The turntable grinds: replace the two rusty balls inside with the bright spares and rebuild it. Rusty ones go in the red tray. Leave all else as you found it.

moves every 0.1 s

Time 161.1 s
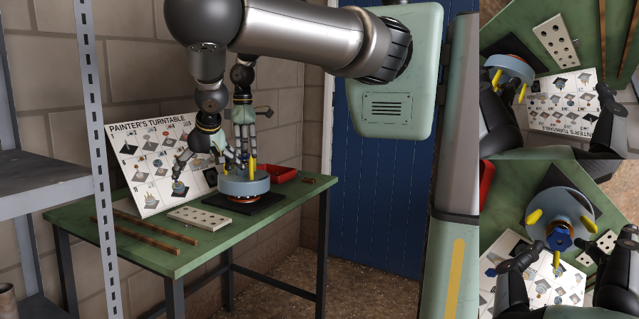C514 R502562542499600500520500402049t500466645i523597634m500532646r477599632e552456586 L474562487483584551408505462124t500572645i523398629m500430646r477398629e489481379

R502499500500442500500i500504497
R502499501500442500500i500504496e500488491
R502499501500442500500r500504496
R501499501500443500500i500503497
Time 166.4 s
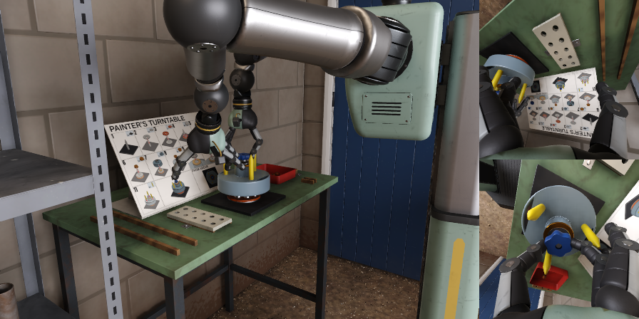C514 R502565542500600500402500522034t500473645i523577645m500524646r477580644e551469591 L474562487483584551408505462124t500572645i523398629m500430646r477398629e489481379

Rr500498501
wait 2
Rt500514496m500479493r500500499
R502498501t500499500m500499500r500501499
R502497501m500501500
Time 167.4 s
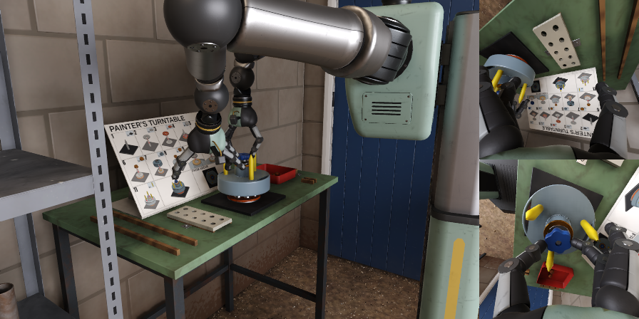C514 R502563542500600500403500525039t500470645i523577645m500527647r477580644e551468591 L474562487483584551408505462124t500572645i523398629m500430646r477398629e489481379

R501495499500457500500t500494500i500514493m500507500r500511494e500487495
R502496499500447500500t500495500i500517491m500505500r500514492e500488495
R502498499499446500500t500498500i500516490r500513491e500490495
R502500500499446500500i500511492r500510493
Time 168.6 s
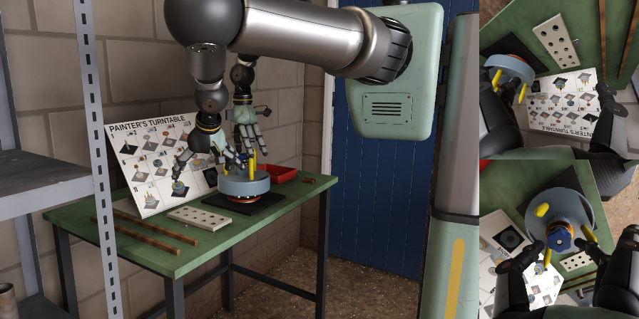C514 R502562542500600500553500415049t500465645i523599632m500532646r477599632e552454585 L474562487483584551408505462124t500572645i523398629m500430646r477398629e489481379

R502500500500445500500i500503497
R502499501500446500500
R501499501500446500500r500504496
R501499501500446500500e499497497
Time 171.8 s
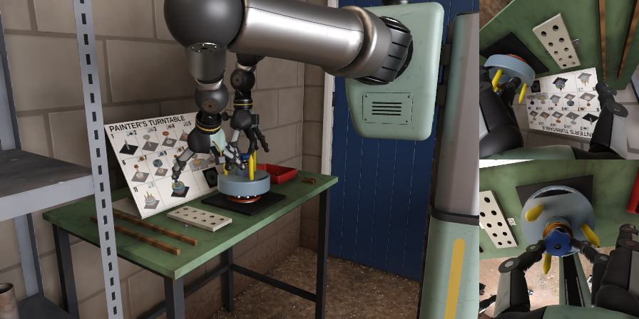C514 R502565542500600500572500569034t500472645i523593637m500523646r477591638e551459587 L474562487483584551408505462124t500572645i523398629m500430646r477398629e489481379

R501499501500558500500i500494504r500494504
R501499501500557500500i500494503e498510503
R501499501501557500500i500496502r500498501
R501499502501557500500i500496502r500499500
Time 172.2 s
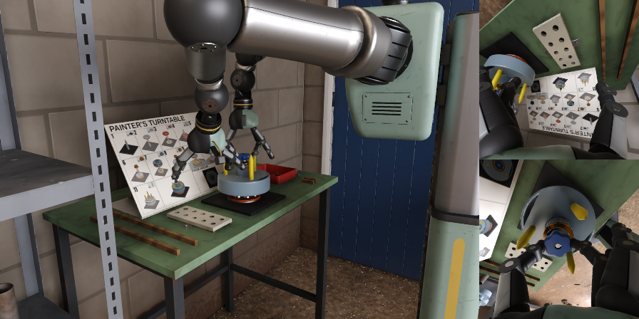C514 R502565541500600500600500491034t500472645i523585642m500523646r477586642e551464589 L474562487483584551408505462124t500572645i523398629m500430646r477398629e489481379

R501499502500558500500i500495502r500499500
R501499502500557500500r500497501e499504501
R501499502500557500500i500496502r500496502e499497498
R502499502501558500500i500497501m500461480r500495502
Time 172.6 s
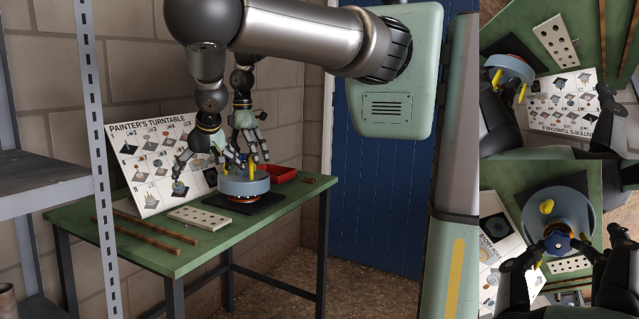C514 R502565541500600499558499418034t500472645i523580644m500523646r477583643e551466590 L474562487483584551408505462124t500572645i523398629m500430646r477398629e489480379

R502499502501557500500e499499498
R502499502501557500500i500498501r500496502e500497499
R502499502501557500500
R502499502500556500500e500498499
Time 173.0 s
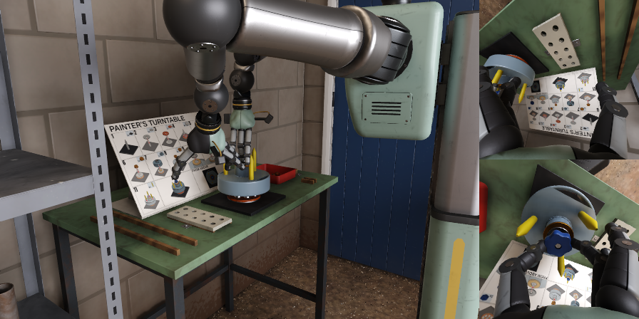C514 R502565541500600500476500403034t500472645i523578645m500523646r477578645e550467591 L474562487483584551408505462124t500572645i523398629m500430646r477398629e489481379

R502499502500557500500
R502499502501558500500e499500499
R502499502501557500500e499496497
R503499502501557500500
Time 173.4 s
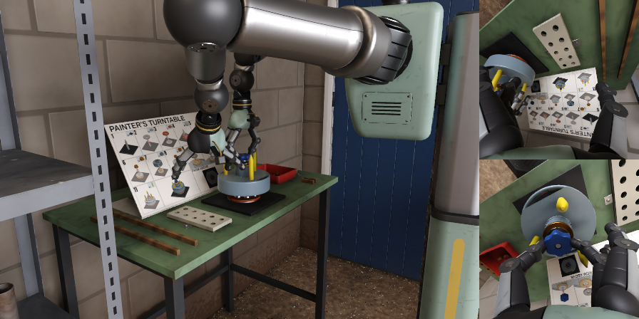C514 R501565542500600500416499446034t500472645i523577645m500524646r477578645e551466590 L474562487483584551408505462124t500572645i523398629m500430646r477398629e489481379

R503499501500557500500e499507502
R502499501500553500500
R502499501500533500500
R502499501500512500500
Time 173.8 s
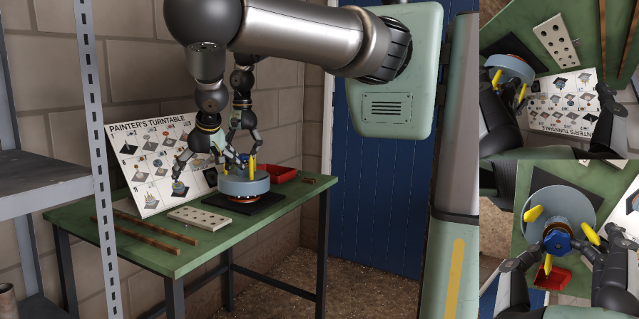C514 R502566542499600500403499524034t500472645i523577645m500523646r477578645e551469592 L474562487483584551408505462124t500572645i523398629m500430646r477398629e489480379

hold
hold
Rt500520493m500470487
R502498501t500507498m500489497
R502497501t500499500m500500501
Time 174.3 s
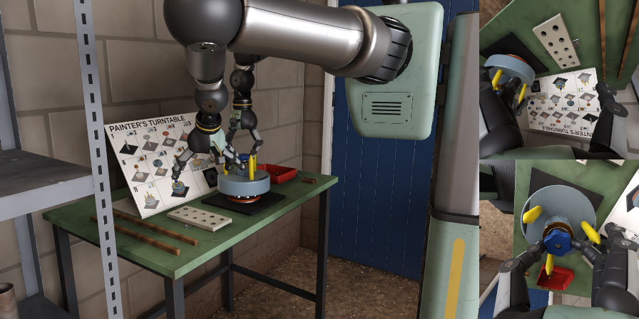C514 R502565542499600500403499526035t500471645i523577645m500525647r477578645e551469592 L474562487483584551408505462124t500572645i523398629m500430646r477398629e489481379

R502495501m500501500
R502494501t500499500
R501494500500496500500
R501494500500477500500t500497500m500501499
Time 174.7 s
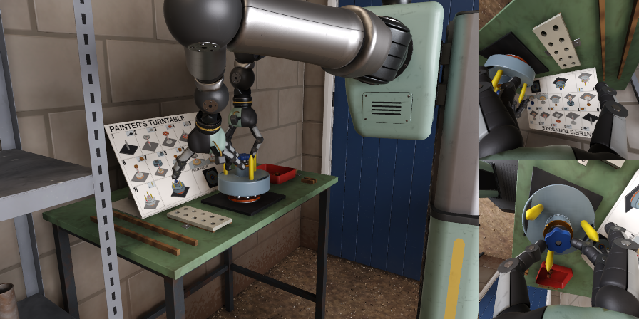C514 R502564542500600500403500523039t500470645i523577645m500527647r477578645e551468592 L474562487483584551408505462124t500572645i523398629m500430646r477398629e489481379

R501494499500457500500t500493500i500508496m500506499r500508496e500488495
R502496499500448500500t500494500i500514492m500507500r500514492e500487494
R502498500500446500500t500497500i500514492m500505500r500519488e500489494
R502500500500446499500t500501500i500513491m500502500r500515490
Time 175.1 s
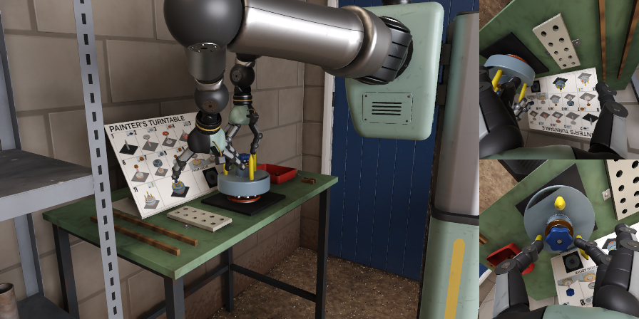C514 R502562542499600500412500453050t500465645i523589639m500532647r477590638e552463590 L474562487483584551408505462124t500572645i523398629m500430646r477398629e489481379

R501499500499446500500t500501500i500511492r500511492
R501499501499446500500i500509494r500506495e500489494
R502499501500445500500r500504497
R502499500500445500500i500503497
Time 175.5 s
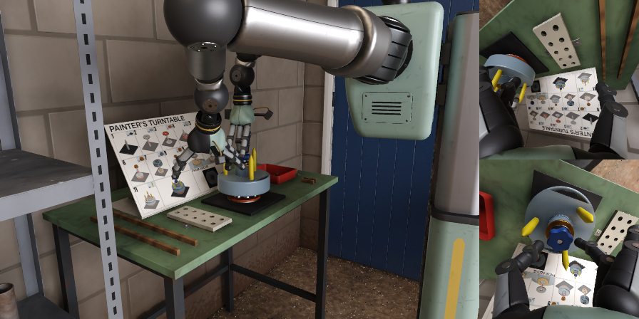C514 R502562542500600500484500401049t500466645i523601631m500533646r477602630e552458587 L474562487483584551408505462124t500572645i523398629m500430646r477398629e489481379

R502500500500446500500e500490493
R502499500500445500500
R502499500500446500500
R501499501499446500500e500489492
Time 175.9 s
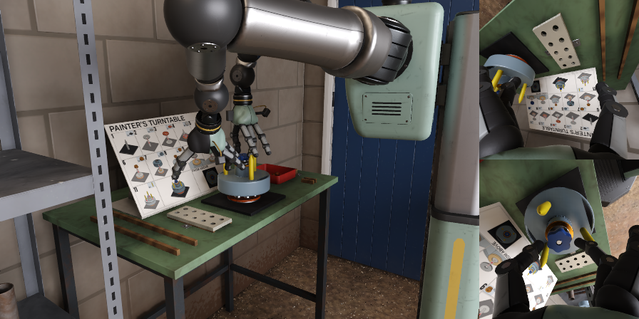C514 R502562541500600500561500421049t500466645i523602629m500533646r477602629e552454585 L474562487483584551408505462124t500572645i523398629m500430646r477398629e489481379

R501499501499446500500
R502499501500445500500
R502500501500445500500
R501499501500445500500e500497497
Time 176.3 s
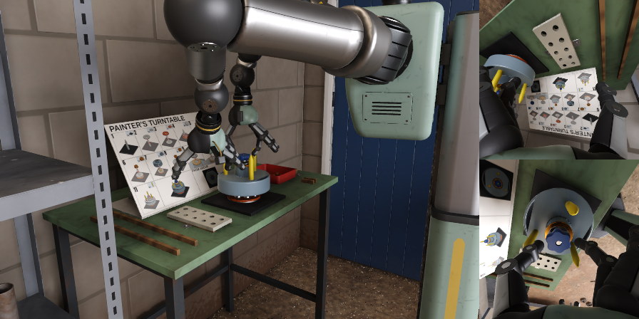C514 R502562542500600500600500491049t500466645i523602629m500533646r477602629e552449581 L474562487483584551408505462124t500572645i523398629m500430646r477398629e489481379

R501499501499446500500
R501500501499446500500e499502501
R501499501500445501500
R502499501500445501500e499501500
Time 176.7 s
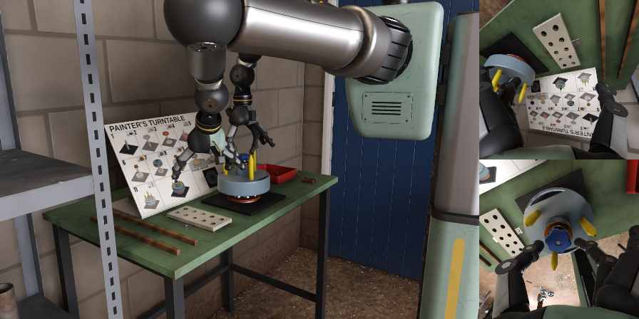C514 R502562542500600500574500567049t500466645i523602629m500533646r477602629e553448581 L474562487483584551408505462124t500572645i523398629m500430646r477398629e489481379

R502499501500446500500e499503501
R501501501500446500500e498505501
R500504501500446500500e497505500
R501505500500446500500e496506501
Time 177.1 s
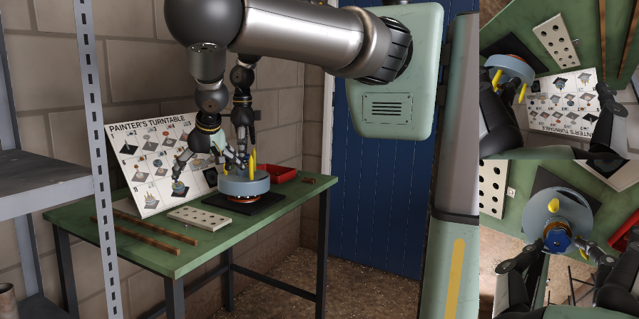C514 R502563542500600500502500600049t500466645i523602629m500533646r477602629e552450581 L474562487483584551408505462124t500572645i523398629m500430646r477398629e489481379

R502505500500449500500e496506501
R502503500500468500500
R501501500500489500500
R501499500
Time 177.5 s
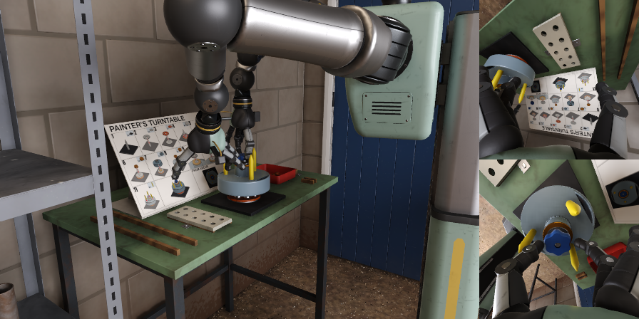C514 R502565542500600500464500593049t500466645i523602629m500533646r477602629e551451581 L474562487483584551408505462124t500572645i523398629m500430646r477398629e489481379

hold
Rt500501500i500501500m500498500
R501500501t500505500m500495500
R501501501
Rt500505500m500495500
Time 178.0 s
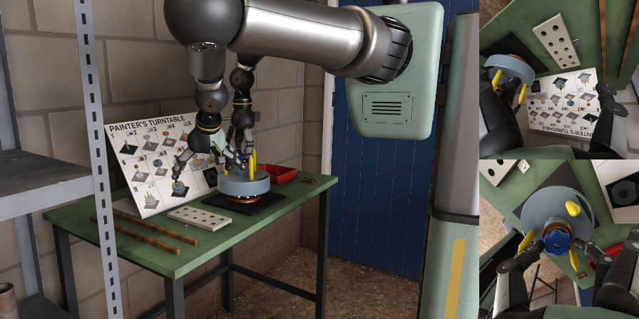C514 R502565542500600500464500593043t500468645i523603628m500529646r477602629e551451581 L474562487483584551408505462124t500572645i523398629m500430646r477398629e489481379

R502501500t500500501m500495500
Rt500499500m500495500
R502501501500503500500m500495500
R501500501500511500500t500505499m500494499
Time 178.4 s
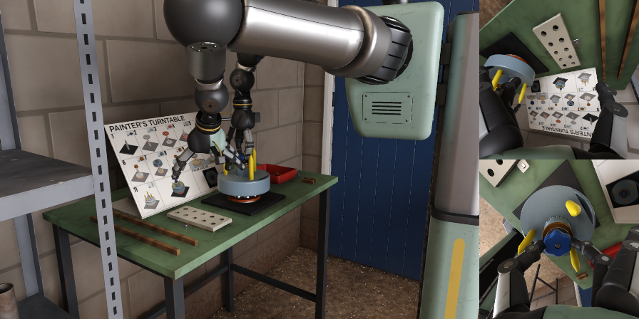C514 R502565542500600500465500594039t500469645i523603629m500525647r477602629e551451581 L474562487483584551408505462124t500572645i523398629m500430646r477398629e489481379

R502500500500521500500t500516496i500497503m500480493r500497502
R502500500500537501500t500525492i500494505m500467485r500494505
R502499500500550501500t500527490i500492506m500463481r500494505
R502499501500555500500t500527490i500494505m500462481r500494505
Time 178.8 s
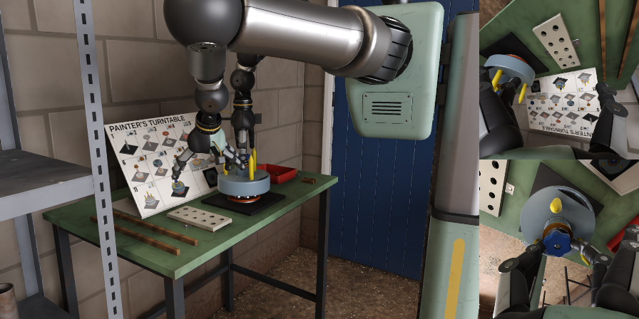C514 R502566542500600500517500598034t500471645i523597634m500523646r477598633e551455585 L474562487483584551408505462124t500572645i523398629m500430646r477398629e489481379

R502499501500557500500t500527490i500494505r500494505e499512507
R501499500500557500500i500493505r500493505
R501499501500557500500i500494504r500493505
R501499501500557501500e499512505
